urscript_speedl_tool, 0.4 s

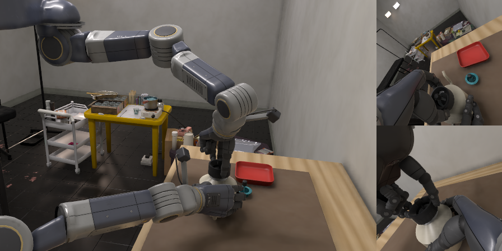R 101 465 758, 9 42 90, 99 0 -10, 96, tips 15 -14 122, 21 107 124, 4 100 125, -13 97 121, -28 96 106. L 102 401 767, 0 100 0, 18 0 -98, 50, tips 15 -13 124, 24 -77 125, 7 -78 125, -10 -43 56, -22 -42 51. Base. Camera 1388, 2 36 93, 100 -5 0

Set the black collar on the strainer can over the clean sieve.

speedl(in_tool([0.000, 0.001, -0.001, 0.00, 0.00, 0.00]), a=5) # right
rq_move(41) # right
set_thumb([0.004, 0.107, 0.002]) # right
set_index([-0.003, -0.055, 0.011]) # right
set_middle([0.000, -0.021, 0.002]) # right
set_ring([0.000, -0.011, 0.002]) # right
set_little([0.000, 0.004, -0.003]) # right
speedl(in_tool([0.000, 0.000, 0.000, 0.00, 0.00, 0.00]), a=5) # left
rq_move(162) # left
set_thumb([0.000, 0.000, 0.000]) # left
set_index([0.000, 0.000, 0.000]) # left
set_middle([0.000, 0.000, 0.000]) # left
set_ring([0.000, 0.000, 0.000]) # left
set_little([0.000, 0.000, 0.000]) # left
set_base([0.000, 0.000, 0.000])
